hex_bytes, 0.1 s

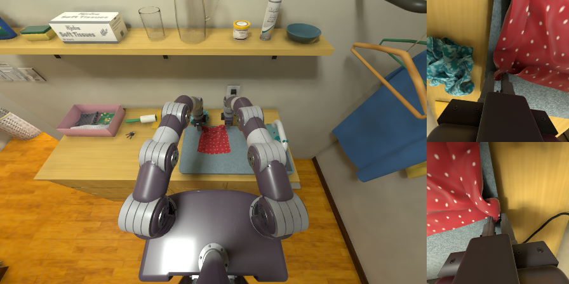R 95 751 610, 1 100 5, 0 -5 100, 17. L -91 750 591, 1 100 4, -1 4 -100, 18. Base. Head 0 57. Camera 1678, 0 84 54, 100 0 0

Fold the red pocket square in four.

800800800809800800D1C801804800800800800CE6800800800800800
